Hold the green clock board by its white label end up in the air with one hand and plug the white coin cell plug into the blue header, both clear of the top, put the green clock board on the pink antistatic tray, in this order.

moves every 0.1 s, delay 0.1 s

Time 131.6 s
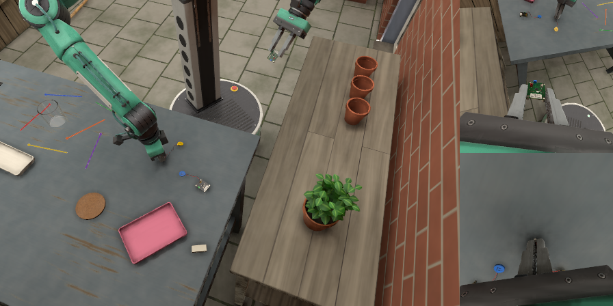C557 R441724390510599504458500591003e374622440 L535673463451571449427500569029e587670573

R492500498500496500500
R494499499500497500500
R497499500500498500500
hold
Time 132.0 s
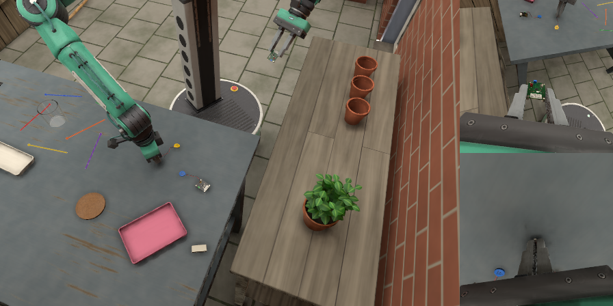C557 R437724389510599505453500588003e374621440 L535673463451571449427500569029e587670573

hold
hold
hold
hold
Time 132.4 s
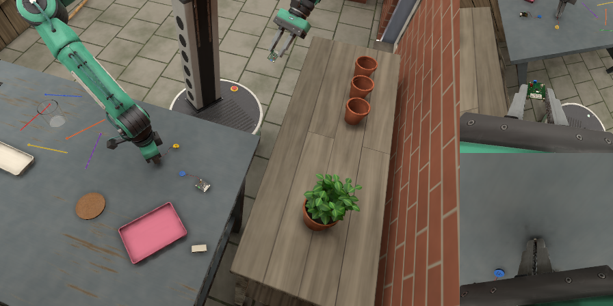C557 R437724389509599505452500588003e374621440 L535673463451571449427500569029e587670573

R501499501
hold
hold
hold
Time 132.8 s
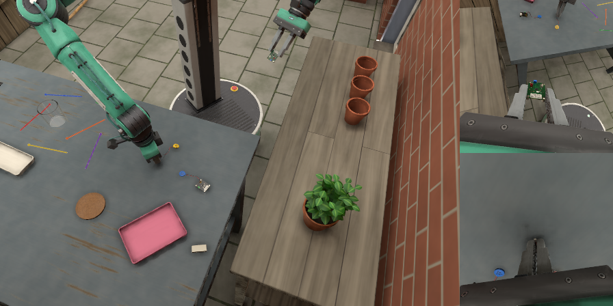C557 R437724389509599505452500588003e374621440 L535673463451571449427500569029e587670573

hold
R500500501
R500501501
R500502501
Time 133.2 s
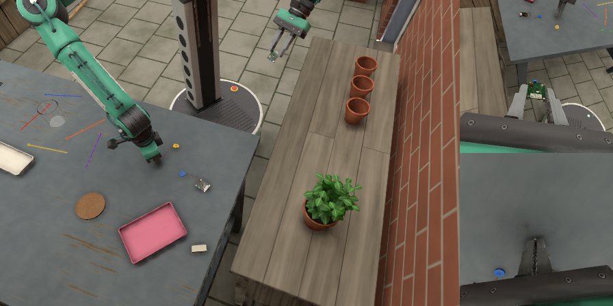C557 R437724389509599505452500588003e374621440 L535673463451571449427500569029e587670573

R500502501
R500502501
hold
R500501501
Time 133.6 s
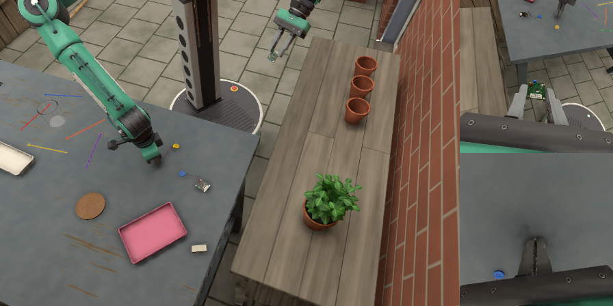C557 R437726389510599505452500588003e374622440 L535673463451571449427500569029e587670573

R500501501
R500499501
hold
hold
